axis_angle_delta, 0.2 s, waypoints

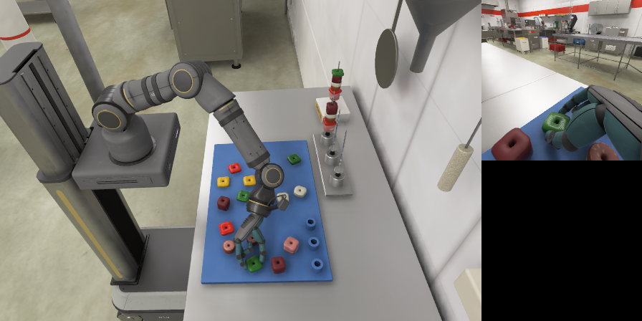R 438 -362 27, 26 -63 -73, -92 -38 0, 17, tips 13 22 104, 12 65 105, 6 36 56. Base. Camera 463 -767 794, -6 70 -71, 100 1 -7

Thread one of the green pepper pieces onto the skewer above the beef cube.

position: 0.7 2.5 3.5; rotation: 0.00 0.00 1.00 3.5; gripper: 0.2; thumb: 0.1 0.5 -0.1; index: 0.1 -0.6 -0.1; middle: 0.0 0.0 -0.2
base: 0.0 0.0 0.0
